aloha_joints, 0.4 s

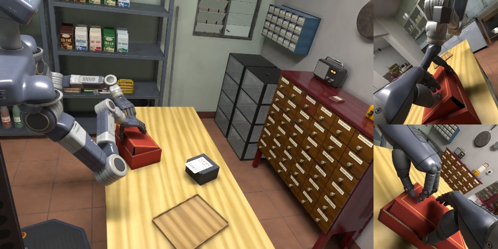R joints 22 45 -83 105 6 -84 61, 476 9 936, 16 2 -99, 97 16 16, 96, tips 15 -8 123, 21 104 125, 4 105 125, -12 105 122, -28 104 102. L joints 56 54 -82 87 108 -63 -68, 470 85 957, 6 -42 -91, -12 90 -42, 5, tips 15 -37 124, 21 -57 125, 4 -57 125, -12 -57 121, -27 -60 109. Torso joints 621. Base. Camera 23 -1070 1727, 50 70 -51, 85 -50 15
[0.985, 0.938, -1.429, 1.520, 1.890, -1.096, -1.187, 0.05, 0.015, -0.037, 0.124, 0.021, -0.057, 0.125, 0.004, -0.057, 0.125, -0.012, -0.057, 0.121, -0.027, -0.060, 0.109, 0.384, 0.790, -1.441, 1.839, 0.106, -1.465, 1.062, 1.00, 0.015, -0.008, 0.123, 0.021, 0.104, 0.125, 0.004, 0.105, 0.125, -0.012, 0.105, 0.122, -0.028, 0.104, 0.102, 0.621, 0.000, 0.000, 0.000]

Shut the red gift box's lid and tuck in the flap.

[1.066, 0.868, -1.498, 1.580, 1.808, -1.018, -1.154, 0.07, 0.015, -0.035, 0.124, 0.021, -0.057, 0.126, 0.004, -0.056, 0.125, -0.012, -0.057, 0.121, -0.027, -0.060, 0.109, 0.467, 0.788, -1.542, 2.058, -0.017, -1.569, 1.074, 0.79, 0.015, -0.005, 0.125, 0.021, 0.083, 0.126, 0.004, 0.084, 0.125, -0.012, 0.084, 0.122, -0.028, 0.089, 0.109, 0.622, 0.000, 0.000, 0.000]
